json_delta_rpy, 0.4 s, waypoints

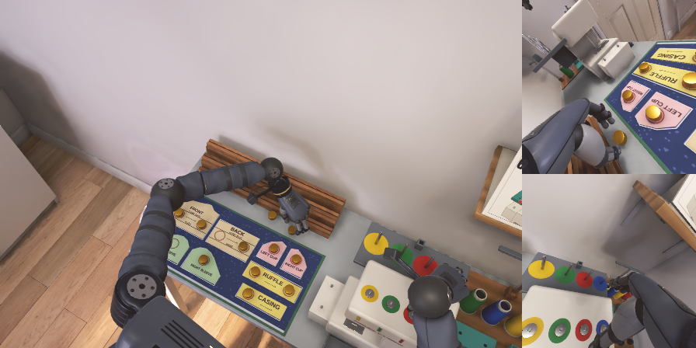R 599 -146 1108, 0 0 -100, 100 0 0, 96, tips 15 -12 123, 21 106 124, 4 106 125, -13 107 122, -28 104 102. L 568 278 805, 0 -3 -100, -15 99 -3, 36, tips 15 -22 124, 24 -73 125, 7 -73 125, -10 -40 65, -21 -39 60. Camera 115 -188 2085, 32 45 -83, 80 -60 -2

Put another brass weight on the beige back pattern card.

{"right": {"position": {"x": 0.3, "y": -0.3, "z": -0.2}}, "left": {"position": {"x": 0.3, "y": 1.3, "z": -25.8}, "rotation": {"roll": 0.0, "pitch": -0.1, "yaw": 0.0}, "grip": 0.27, "thumb": {"thumb_x": 0.0, "thumb_y": -5.0, "thumb_z": 0.0}, "index": {"index_x": 0.0, "index_y": 4.0, "index_z": 0.0}, "middle": {"middle_x": -1.0, "middle_y": 5.0, "middle_z": 0.0}, "ring": {"ring_x": 0.0, "ring_y": 0.0, "ring_z": 0.1}, "little": {"little_x": 0.0, "little_y": -0.3, "little_z": 0.1}}}
